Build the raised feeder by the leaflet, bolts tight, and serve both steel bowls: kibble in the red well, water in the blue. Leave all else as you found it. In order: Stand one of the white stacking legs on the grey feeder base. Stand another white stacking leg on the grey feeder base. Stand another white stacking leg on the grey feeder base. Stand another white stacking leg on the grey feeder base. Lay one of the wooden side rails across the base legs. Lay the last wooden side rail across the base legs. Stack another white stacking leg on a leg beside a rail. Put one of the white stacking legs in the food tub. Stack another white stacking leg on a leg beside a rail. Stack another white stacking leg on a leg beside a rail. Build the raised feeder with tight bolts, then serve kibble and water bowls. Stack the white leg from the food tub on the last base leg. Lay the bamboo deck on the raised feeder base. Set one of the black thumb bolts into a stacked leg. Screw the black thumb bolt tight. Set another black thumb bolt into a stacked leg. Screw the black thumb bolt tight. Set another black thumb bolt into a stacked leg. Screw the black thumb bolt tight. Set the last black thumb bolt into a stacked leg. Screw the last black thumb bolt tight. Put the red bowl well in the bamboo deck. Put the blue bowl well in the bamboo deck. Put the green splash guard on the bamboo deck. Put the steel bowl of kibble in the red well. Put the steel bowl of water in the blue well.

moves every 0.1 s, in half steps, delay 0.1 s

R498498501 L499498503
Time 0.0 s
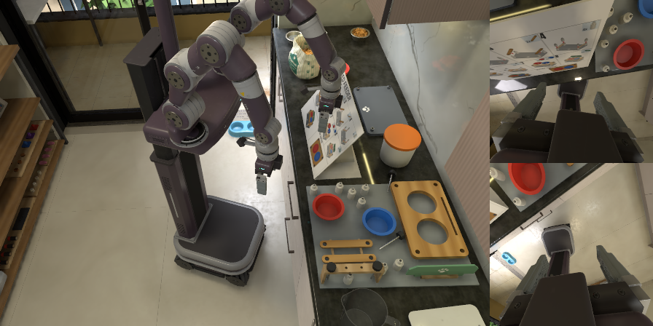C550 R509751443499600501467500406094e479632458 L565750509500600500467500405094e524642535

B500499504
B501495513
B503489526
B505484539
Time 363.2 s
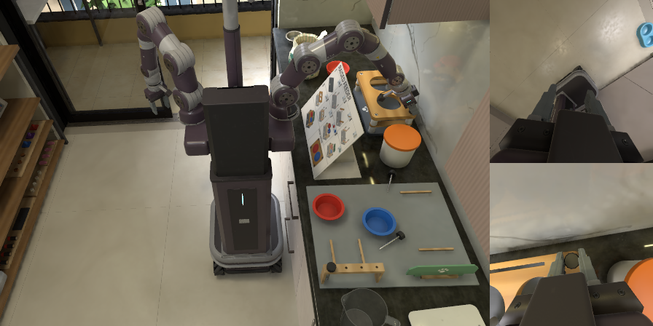C550 R669783555557582502504500400028e584689552 L390804592500600500575500566056e410682574

hold
R500500500
hold
hold
hold
R500498500
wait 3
R500498500500500500518
hold
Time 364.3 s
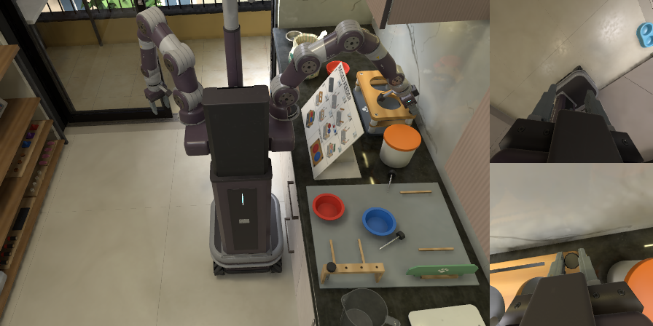C550 R669783555557582502504500400028e584689552 L391804592500600500575500566056e410682574

hold
hold
R498500499496494503500
R496502500481468517500
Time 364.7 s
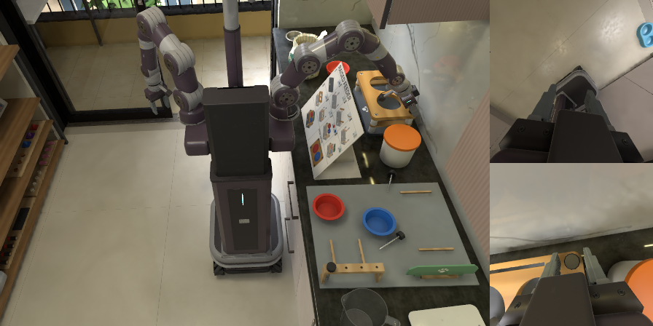C550 R669783555557582502504500400046e584689552 L391803592500600500575500566056e410682574

R496504500466440530500
R496502500463426536500
R496504498465422537500
R495506497471420537500
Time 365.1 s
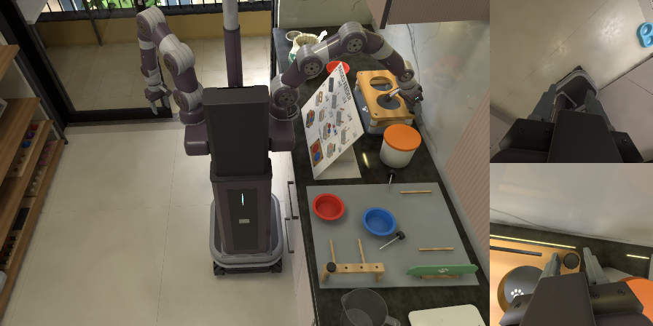C550 R669784556540591503540485410047e588692552 L391804592500600500575500566056e410682574

R496506498475420535500
R498502499480418524500
R498500499484418510500
R496498498486418502500
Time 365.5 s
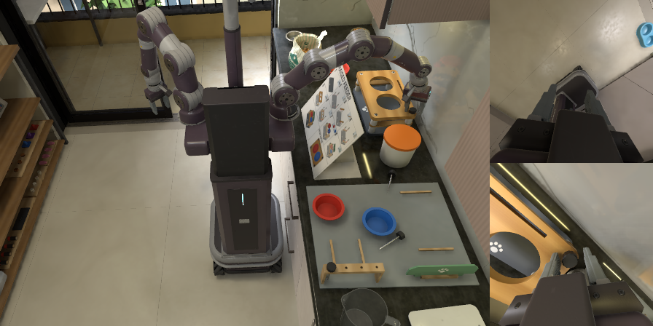C550 R668785556516599502587487452046e595700552 L391803592500600500575500566056e410682574

R496498500487418499500
R497498501487418499500
R500498500487418499500
R500498500487416499500
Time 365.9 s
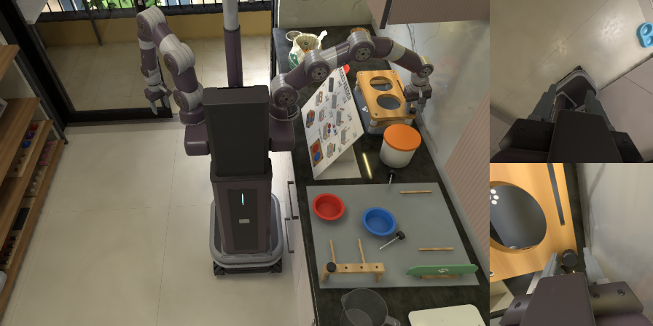C550 R668785555514599502598486511046e596700552 L391803592500600500575500566056e410682574

R498498499487424499500
R498498499492454498500
hold
hold
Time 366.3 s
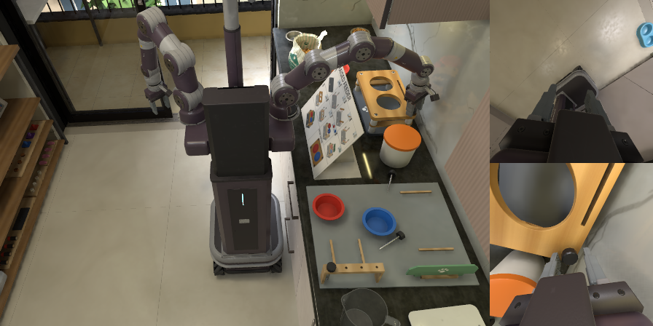C550 R668785555514599501580488558046e596700552 L391803592500600500575500566056e410682574

R497498501500502500488
R492496503500500500500
R489494504
R492494503
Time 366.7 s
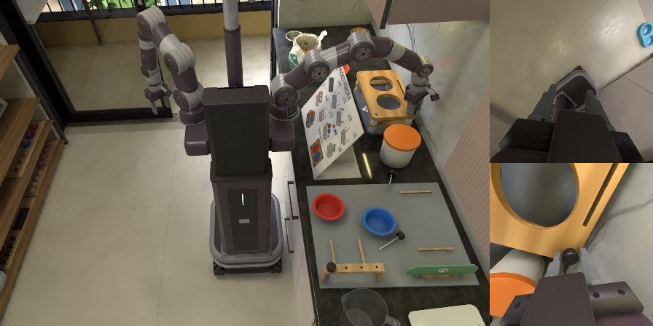C550 R668785555514599501580488559035e596700552 L391803592500600500575500566056e410682574

hold
hold
R498498499500500500466
hold
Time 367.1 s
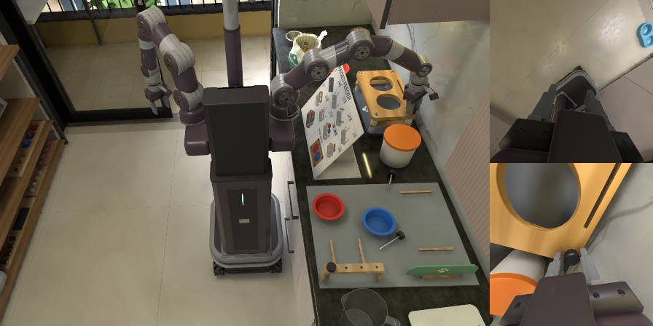C550 R667784556514599501580488559034e595699552 L391803592500600500575500566056e410682574

hold
hold
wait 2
R497498501507546499500
R497498501515592501500
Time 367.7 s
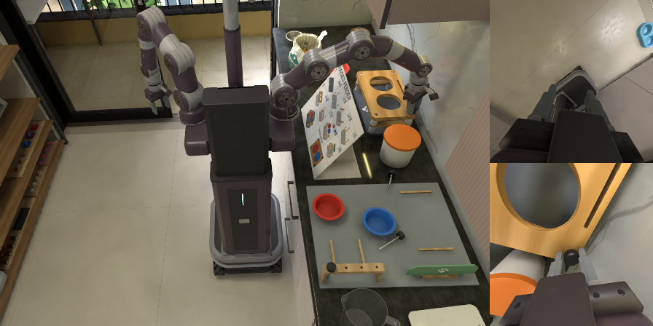C550 R667784556514599501582487556029e595699552 L391803592500600500575500566056e410682574

R497498501520610500500
R497498501519608498500
R498498499514584498500
R497498501510554498500
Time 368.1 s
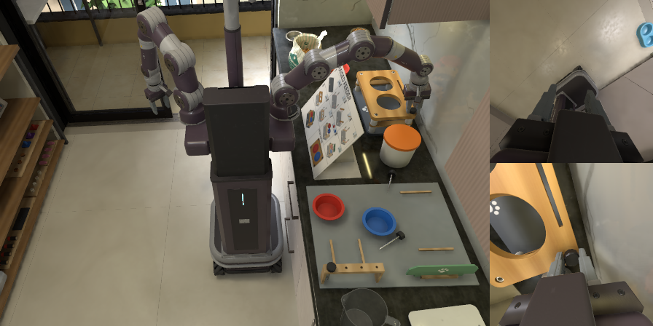C550 R667784556513599501598487483029e595700552 L391803592500600500575500566056e410682574

R497498501505540498500
R497498501505538498500
R496498500507538499500
R496498500509544500500
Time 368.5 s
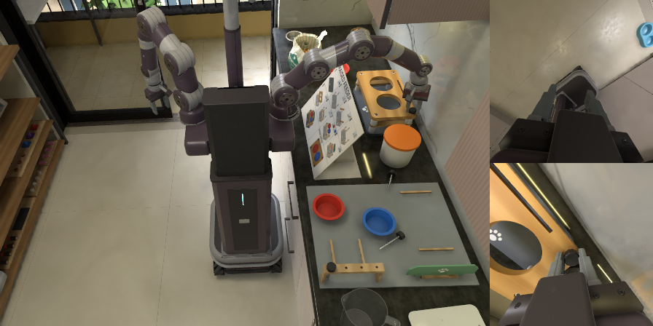C550 R667784556515599501588488454029e595699552 L391803592500600500575500566056e410682574

R496498500511568501500
R496498500514594502500
R496498500518608504500
R496498500519614502500
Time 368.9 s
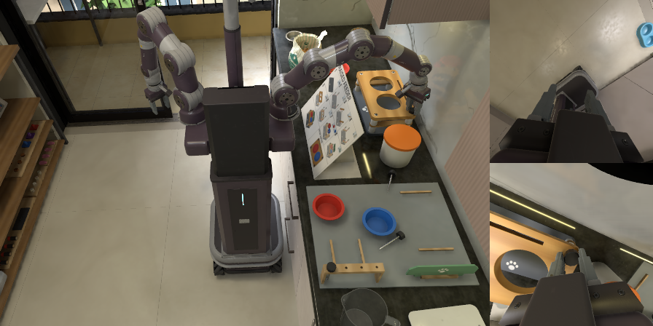C550 R667784556515599501551493414029e595699552 L391803592500600500575500566056e410682574

R496500500519614502500
R495500502522612501500
R495500502522612501500
R496498503522608501500
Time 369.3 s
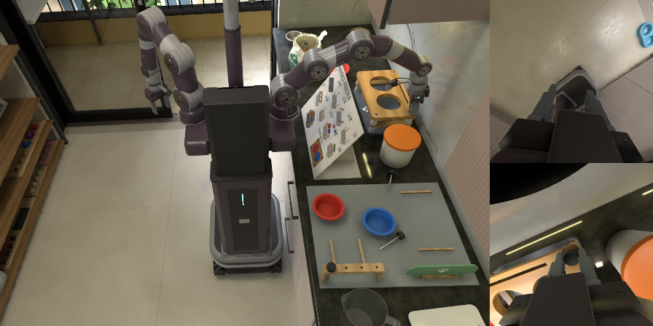C550 R667784556515599500471504404029e595699553 L391803592500600500575500566056e410682574

R496498503518582500500
R496500503514556498500
R496500503512542499500
R496500503510538498500
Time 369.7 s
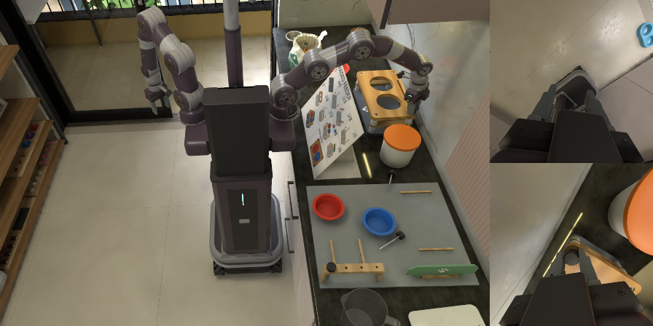C550 R667784556513599500425510434029e595700553 L391803592500600500575500566056e410682574

R496500503510536498500
R496500503511542496500
R496500503513568495500
R496500503517596497500
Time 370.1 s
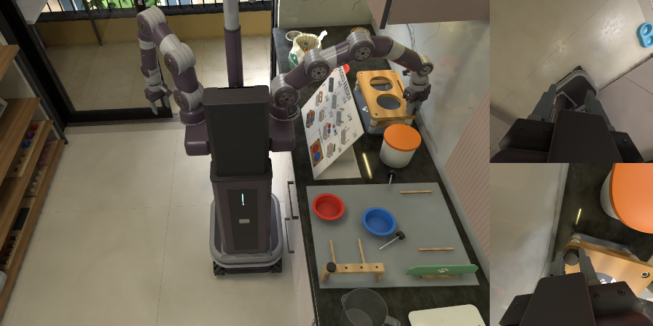C550 R667784556513599500409512461029e595700552 L391803592500600500575500566056e410682574

R496500503519610498500
R496500503519604498500
R496500503512566499500
R498500504504526500500
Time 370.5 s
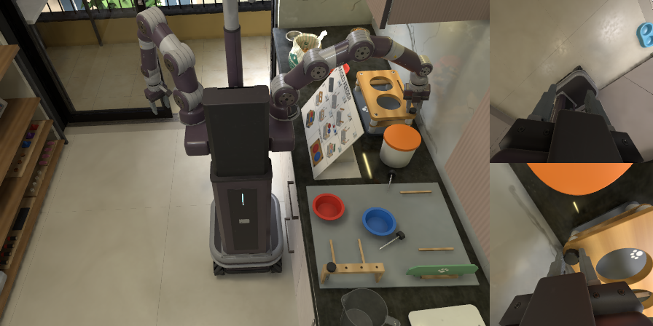C550 R667784556515599502407513533029e595699552 L391803592500600500575500566056e410682574

hold
hold
R496500503500500500510
R496500503500500500509
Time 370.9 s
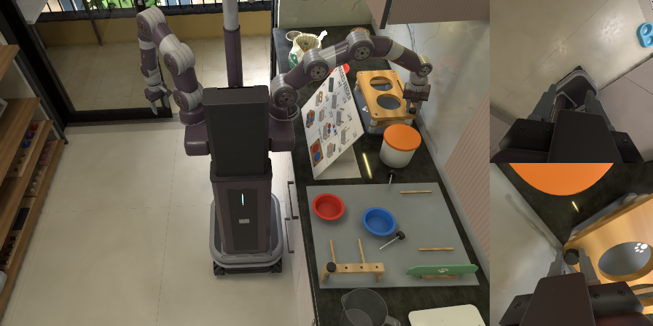C550 R667784556515599501409513538029e595699552 L391803592500600500575500566056e410682574

hold
hold
R498498499500492500500
R498498499494456499500
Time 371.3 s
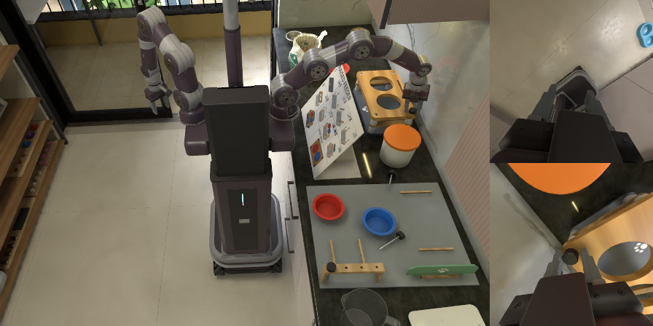C550 R667784556514599501408513538038e595699552 L391803592500600500575500566056e410682574

R500496500487416499500
R500496500485396499500
R498498499483394499500
R496498498483394499500
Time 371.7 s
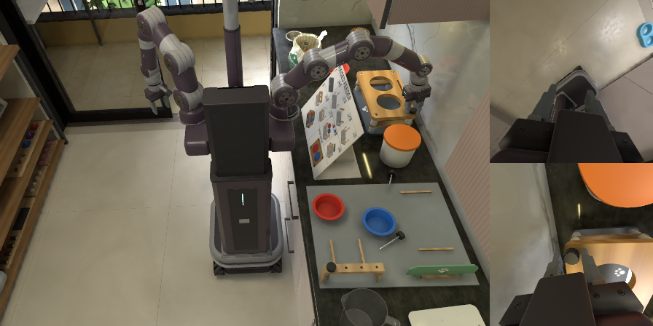C550 R667784556514599502403514478038e595699552 L391803592500600500575500566056e410682574

R497498501483394499500
R497498501483394499500
R498498499483392499500
R498498499485392499500
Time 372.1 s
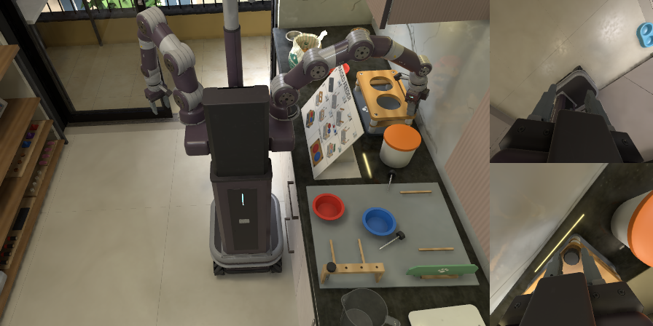C550 R667784556515599501448509415038e595699552 L391803592500600500575500566056e410682574

R498498499485394499500
R498498499483394499500
R497498501483392499500
R497498501483392499500
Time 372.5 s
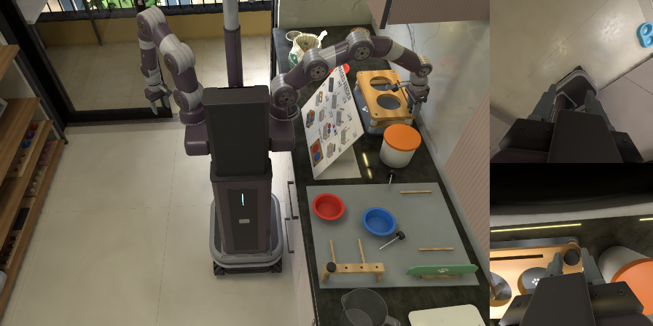C550 R667784556515599502524498403038e595699552 L391803592500600500575500566056e410682574

R498498499483394499500
R498496499483394499500
R497496501483394499500
R497498501483392499500
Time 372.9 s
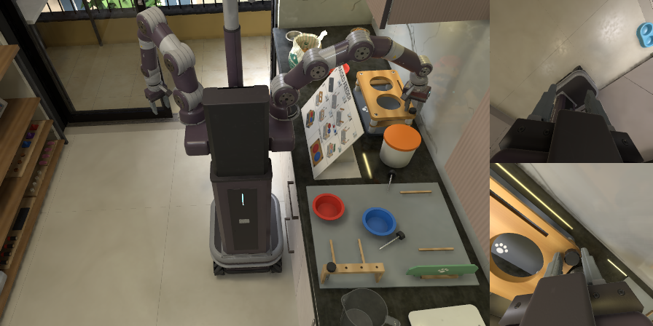C550 R667784556514599502585489449038e595700552 L391803592500600500575500566056e410682574

R498498499483392499500
R498498499484394497500
R498498499484394497500
R498498499483394499500
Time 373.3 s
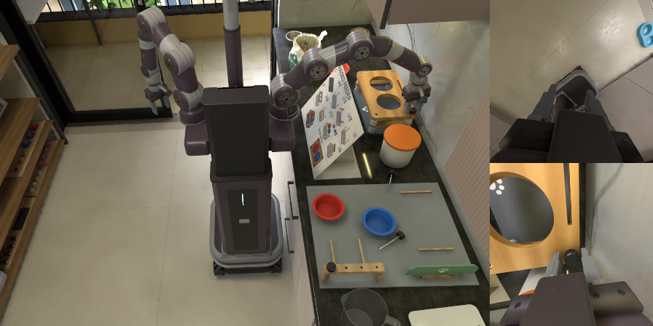C550 R667784556515599502596485525038e595700552 L391803592500600500575500566056e410682574

R498496499485400499500
R499496502491436500500
R500498500496476498500
hold
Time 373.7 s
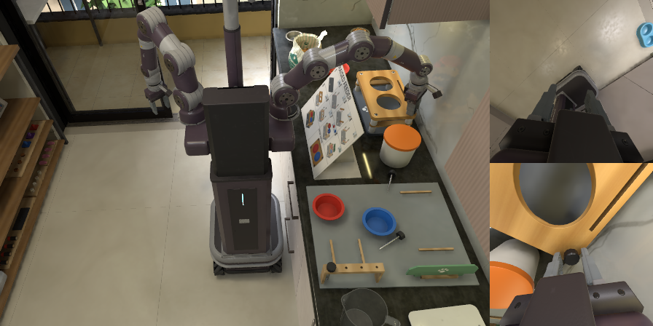C550 R667784556514599502566489575038e595700552 L391803592500600500575500566056e410682574

R498498499500502500462
hold
R497498501
hold
R497498501500506500500
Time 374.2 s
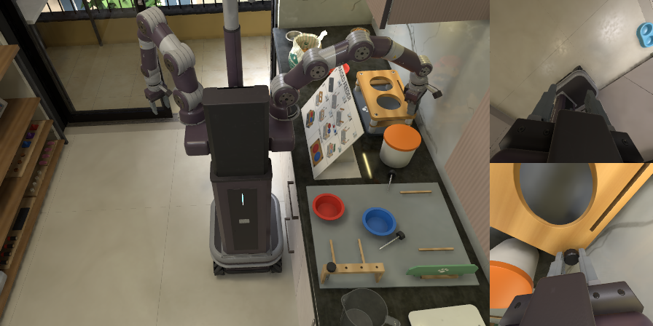C550 R667784556514599502566489574029e595700552 L391803592500600500575500566056e410682574

R497498501506542501500
R497498501513584500500
R497498501518604500500
R497498501519608498500
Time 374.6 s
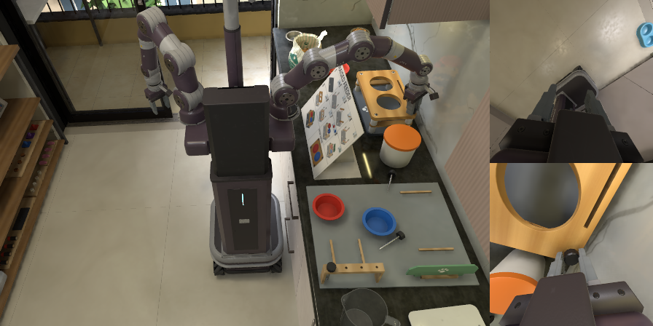C550 R667784556513599500585489551029e595700553 L391803592500600500575500566056e410682574

R497498501520608496500
R497498501520608496500
R497498501519608498500
R497498501518606500500
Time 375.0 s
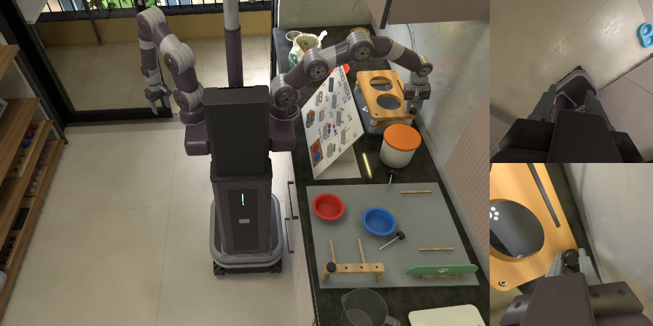C550 R667784556514599501596487474029e595700552 L391803592500600500575500566056e410682574

R496498500517606501500
R496498500517608501500
R496498500519608502500
R496498500519606502500
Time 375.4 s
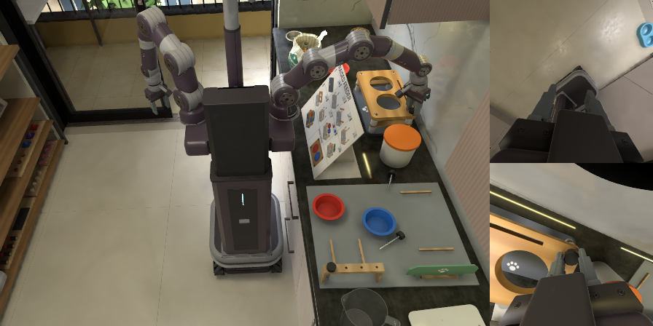C550 R667784556515599501549493413029e594699552 L391803592500600500575500566056e410682574

R496498500519606502500
R496498503519608502500
R496498503522608501500
R496498503522608499500
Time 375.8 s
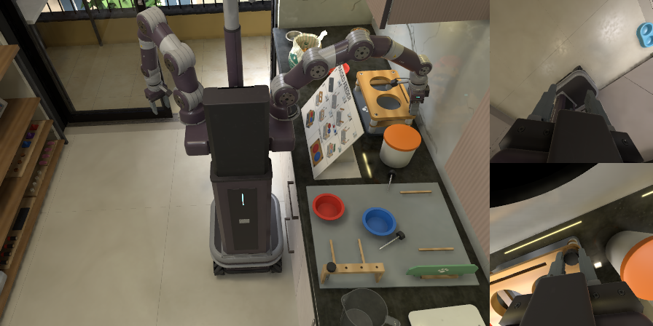C550 R667784556514599499473503404029e595700553 L391803592500600500575500566056e410682574

R496500503523606498500
R497498501521602497500
R497498501517578497500
R497498501512552497500
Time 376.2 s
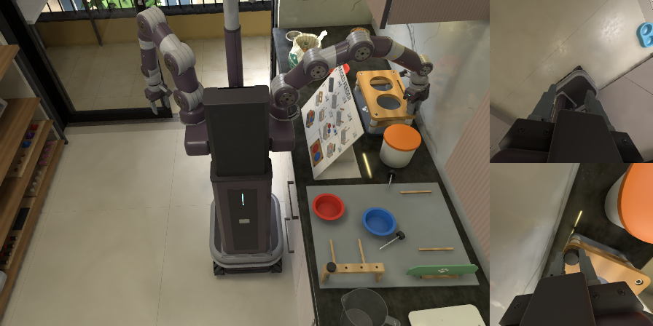C550 R667784556513599500413512451029e595700553 L391803592500600500575500566056e409682574

R497498501508538497500
R497498501508536497500
R497498501508534497500
R497498501508540497500
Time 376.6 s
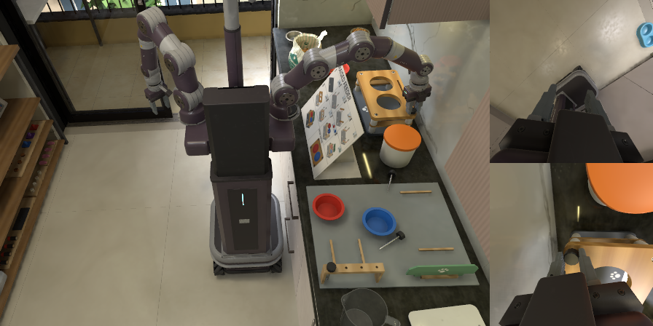C550 R667784556513599501402513483029e595700552 L391803592500600500575500566056e409682574

R497498501511564496500
R497498501514584498500
R497498501510560498500
R497498501504524497500
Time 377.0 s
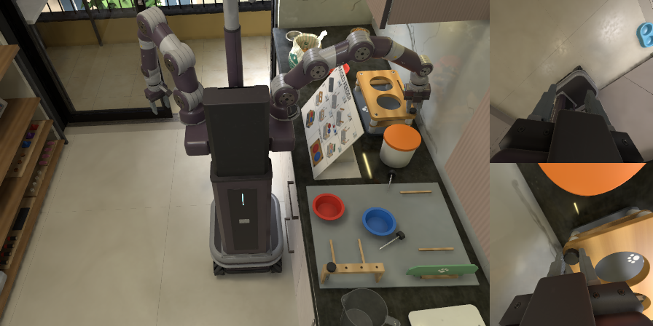C550 R667784556514599501405513528029e595700552 L391803592500600500575500566056e410682574

R497498501501504498500
hold
R497498501501498498510
R497498501501498498509
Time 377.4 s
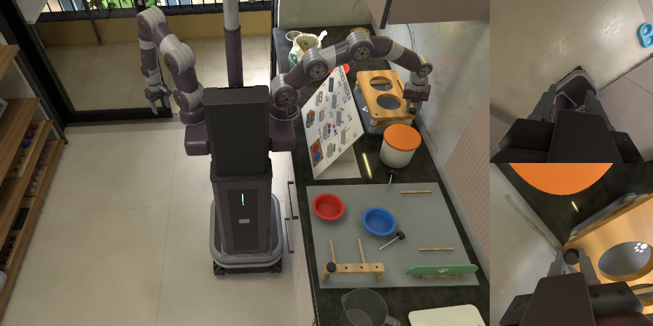C550 R667784556514599501408512538029e595700552 L391803592500600500575500566056e410682574

R497498501
R498498499500500500500
R500498500498494499500
R500498500494456499500
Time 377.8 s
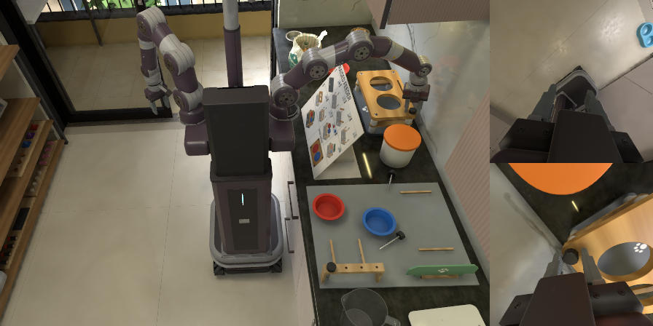C550 R667784556514599502408513538038e594700552 L391803592500600500575500566056e410682574

R497498501487416499500
R498498499483398499500
R497498501483394499500
R497498501483392499500
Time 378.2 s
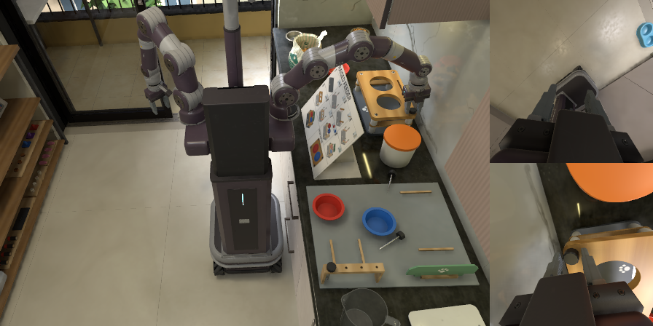C550 R667784556515599502402515488038e595700552 L391803592500600500575500566056e410682574

R498498499483392499500e503492499 Le501500498
R498498499483394499500
R498498499483394499500
R498498499483394499500
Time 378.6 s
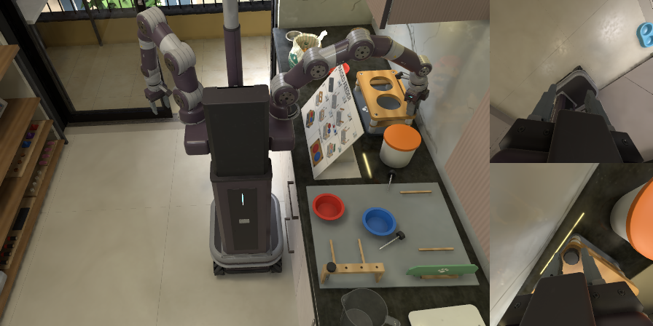C550 R667784556515599502440510421038e595699552 L391803592500600500575500566056e410682574

R498496499483394499500
R497498501483392499500
R497498501483392499500
R498496499483394499500
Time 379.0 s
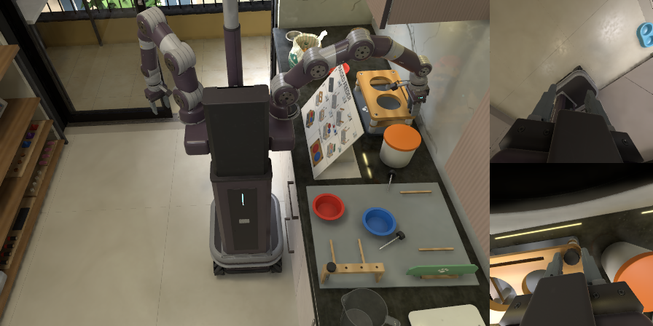C550 R667784556515599502514500401038e595699552 L391803592500600500575500566056e410682574

R498496499483394499500
R498498499483394499500
R498498499483392499500
R498498499483394499500
